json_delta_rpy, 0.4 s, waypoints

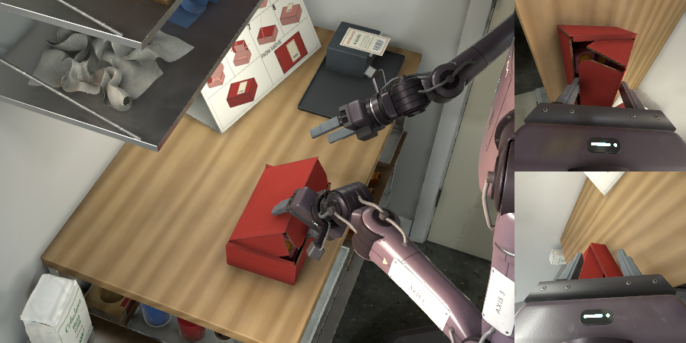R 440 -189 965, 77 20 -61, -38 -62 -69, 65. L 437 41 942, 55 -25 -80, 82 2 57, 74. Base. Camera 206 915 2135, 22 -62 -76, -94 -33 0

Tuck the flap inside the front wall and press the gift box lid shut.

{"right": {"position": {"x": 1.0, "y": 0.4, "z": -0.6}, "rotation": {"roll": -0.1, "pitch": 0.0, "yaw": -0.2}}, "left": {"position": {"x": -7.6, "y": -0.2, "z": -13.1}, "rotation": {"roll": 0.2, "pitch": 4.2, "yaw": -0.2}, "grip": 0.58}}
